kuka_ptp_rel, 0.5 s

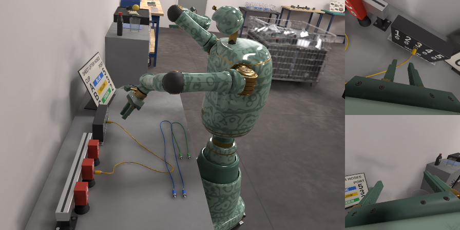R joints 129 3 75 141 5 -136 105, 286 -584 460, 83 -53 -16, -49 -84 24, 110. L joints 100 17 -113 94 -151 87 81, 575 87 117, 55 15 -82, 28 -96 1, 31. Torso joints 335. Base. Camera 514 1323 813, -13 -87 -48, -99 9 10

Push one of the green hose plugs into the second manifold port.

R: PTP_REL {A1 0.04, A2 0.00, A3 -0.06, A4 -0.02, A5 -0.05, A6 -0.01, A7 0.03}
L: PTP_REL {A1 2.80, A2 2.05, A3 -3.00, A4 13.18, A5 -1.53, A6 16.55, A7 19.39}
